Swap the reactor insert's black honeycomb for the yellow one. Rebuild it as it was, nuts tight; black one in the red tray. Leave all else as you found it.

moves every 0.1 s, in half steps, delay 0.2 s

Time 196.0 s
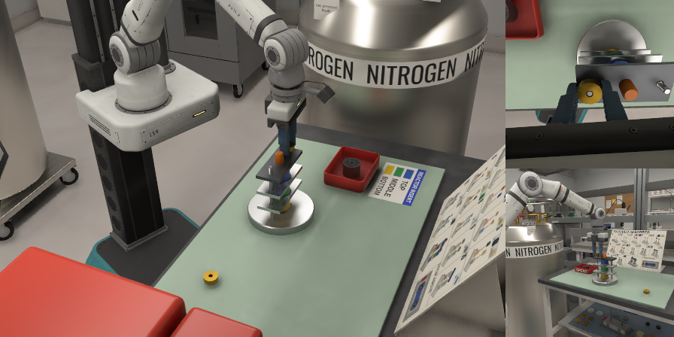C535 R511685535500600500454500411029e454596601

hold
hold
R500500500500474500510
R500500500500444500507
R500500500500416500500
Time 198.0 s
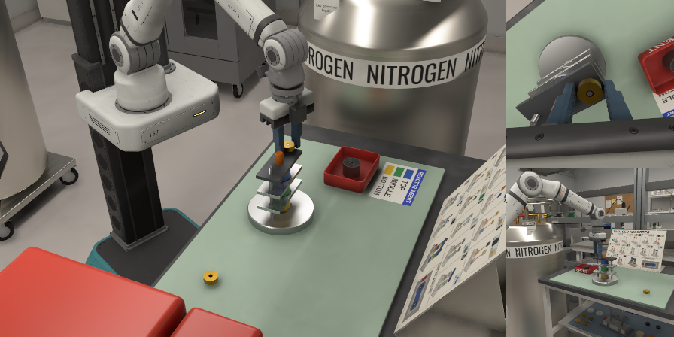C535 R511685535500600500572500569036e454596601

R498500499502388499500
R500500500500390500500
R500498500500390500500
R500498500501388498500
R498500499501388498500
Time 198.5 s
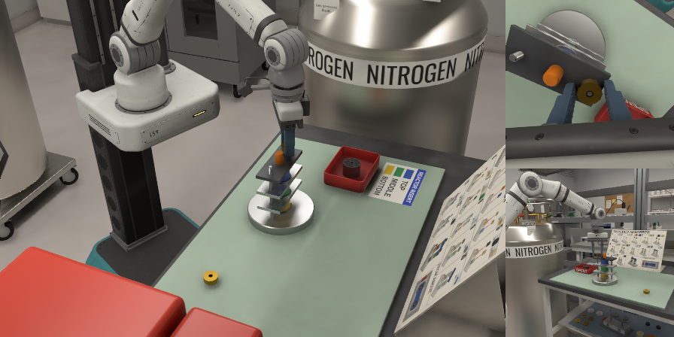C535 R511685535499600500467500595036e454596601

R500500500501390498500
R500500500501390498500
R500500500500392500500
R500498500500406500500
R499498502501430498480
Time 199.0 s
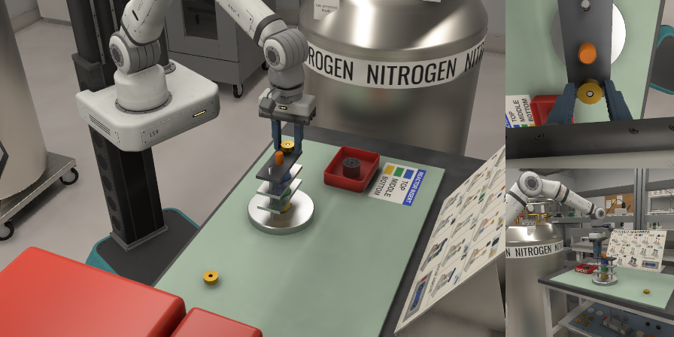C535 R511685535500600500405500530036e454596601

R500500500500476500500
R500500500500522500500
R500500500500564500500
R500500500499596502500
R500500500499610502500
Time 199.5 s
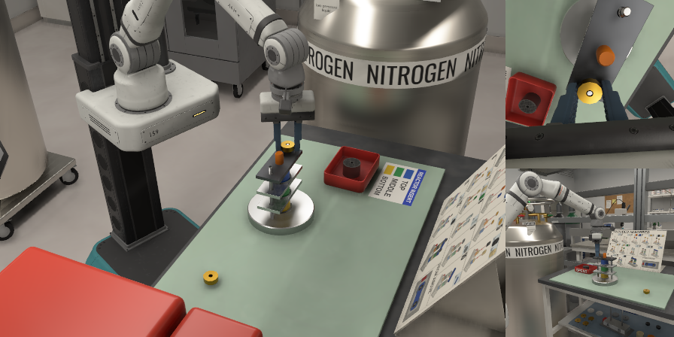C535 R511685535500600500401500513029e454596601

R500500500499612502500
R498500499499612502500
R498500499499610502500
R498500499499610502500
R498500499499612502500
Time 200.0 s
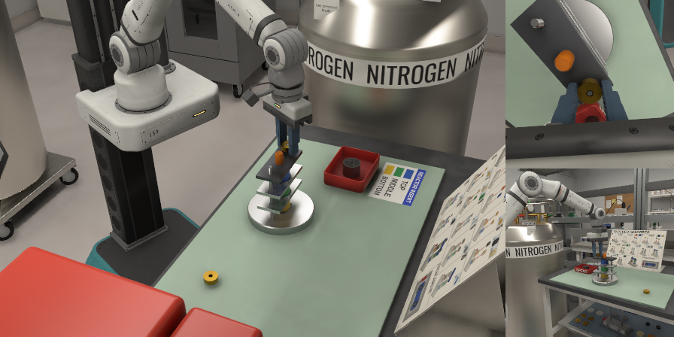C535 R511685535500600500452500588029e454596601

R498500499499612502500
R498500499499612502500
R498500499499612502500
R498500501499610502500
R499500502499610502500
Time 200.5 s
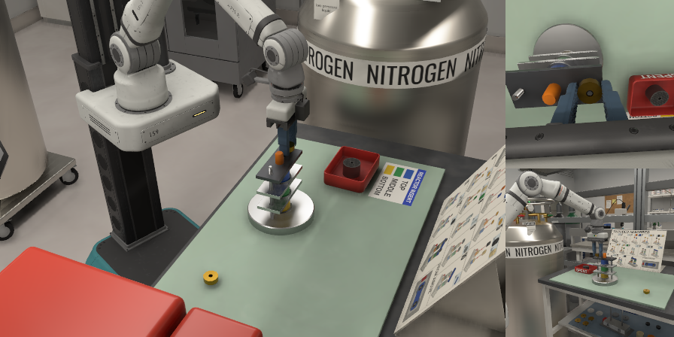C535 R511685535500600500551500586029e454596601

R499500502499612502500
R499500502501612502500
R499500502501612502500
R499500502499610504500
R499500502499610504500
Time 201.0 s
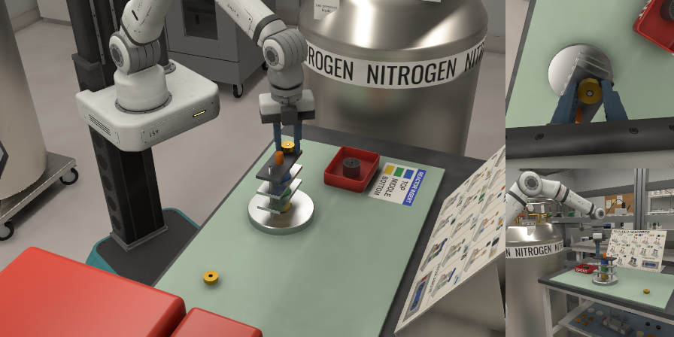C535 R511685535501600500600499499029e454596601

R499500502499612502500
R499500502502612501500
R499502502501612502500
R500502500499612502500
R500502500499610502500
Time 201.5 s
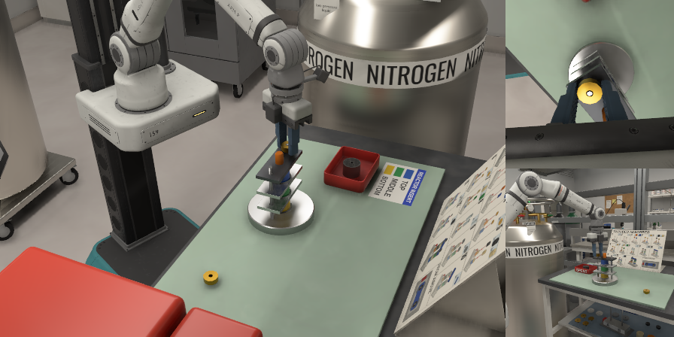C535 R511685535500600500550500413029e454596601

R500502500500610500500
R500502500500604500500
R500502500499592502500
R500502500499556502500
R500502500500520500500
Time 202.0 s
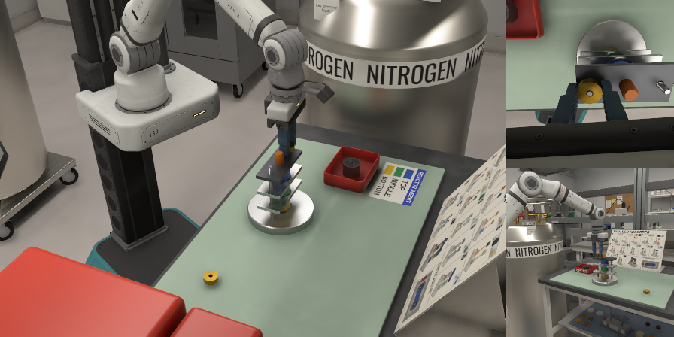C535 R511685535500600500454500411029e454596601

hold
hold
R500500500500472500510
R500500500500442500507
R500500500500416500500
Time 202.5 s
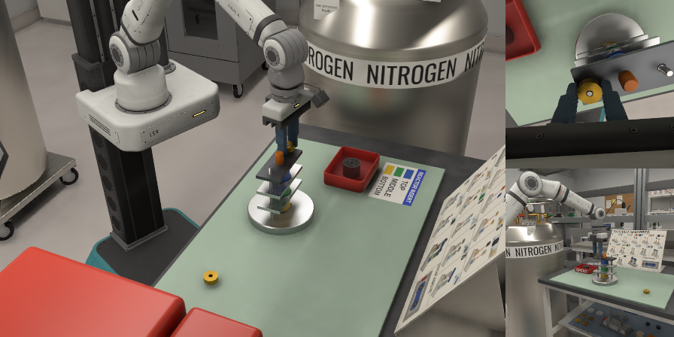C535 R511685535500600500441500419029e454596601

R500500500501398498500
R500500500501392498500
R500500500500390500500
R500498500500390500500
R500498500502390499500
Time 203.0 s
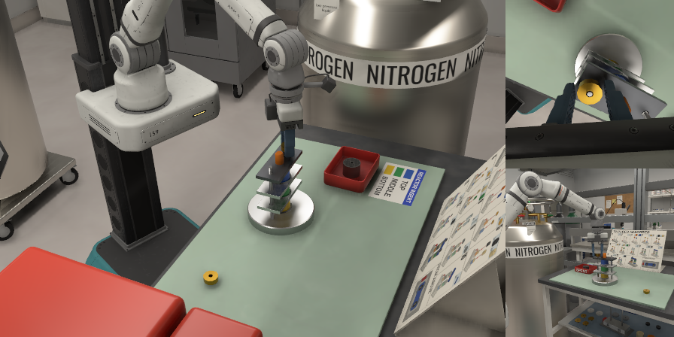C535 R511685535500600500524500403036e454596601

R498500499502390499500
R500500500501390498500
R500500500500390500500
R500498500500390500500
R500500500501390498500
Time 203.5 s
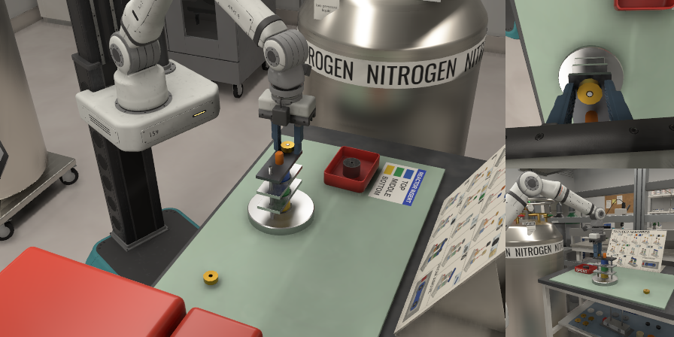C535 R511685535500600500596500471036e454596601

R500500500501390498500
R499500502500390500500
R499498502500390500500
R500498500502390501500
R498500499502390499500
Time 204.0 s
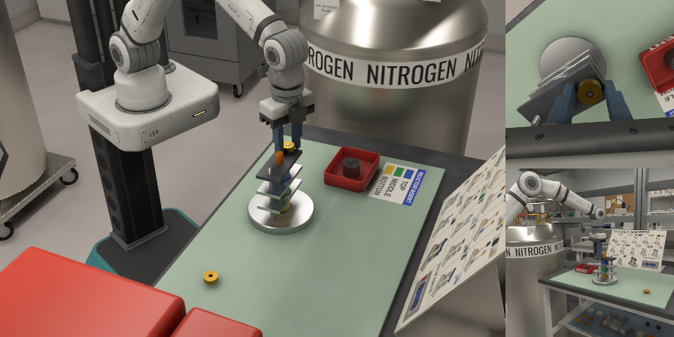C535 R511685535500600500574500567036e454596601

R500500500501390498500
R500498500501390498500
R500498500500390500500
R500500500500390500500
R500500500501390498500
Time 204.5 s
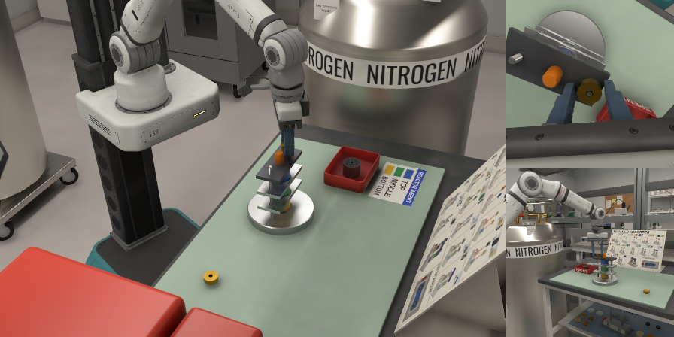C535 R511685535500600501481499598036e454596601

R500500500501390498500
R500500500501390498500
R499500502500390500500
R499500502500390500500
R500498500501392498500
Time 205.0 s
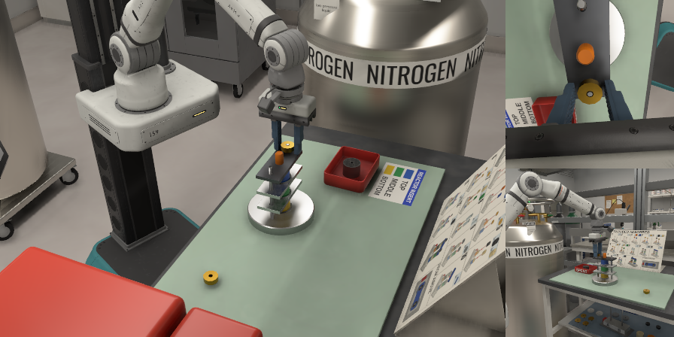C535 R511685535499600500403499524036e454596601

R500498500501408498500
R500500500500432500480
R500500500500476500500
R500500500500520500500
R500500500500564500500
